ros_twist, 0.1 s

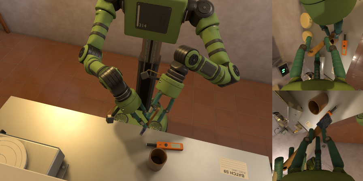R 561 67 236, 14 60 -79, -14 -77 -62, 26. L 570 94 317, 62 -28 -74, -76 -46 -46, 42. Camera 921 77 883, -61 -9 -79, -22 97 6

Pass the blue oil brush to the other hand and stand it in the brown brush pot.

right_twist: {linear: {x: 0.000, y: 0.000, z: 0.000}, angular: {x: 0.00, y: 0.00, z: 0.00}}
right_gripper: {position: 0.000}
left_twist: {linear: {x: 0.002, y: -0.003, z: 0.005}, angular: {x: 0.00, y: 0.00, z: 0.00}}
left_gripper: {position: 0.009}
